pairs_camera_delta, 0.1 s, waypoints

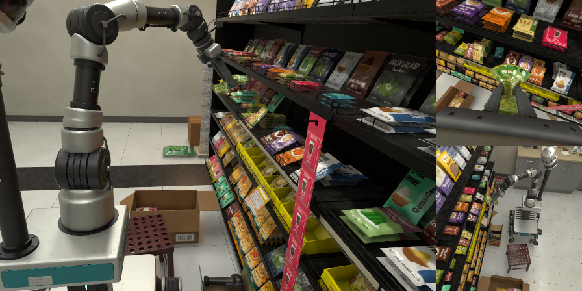R 46 -235 1167, 52 67 52, 40 35 -85, 33. Camera 1311, 6 -93 -35

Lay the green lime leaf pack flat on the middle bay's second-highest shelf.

position x=+52 y=-24 z=-76 rotation rx=+1.9 ry=+5.8 rz=-3.6 grip=-1
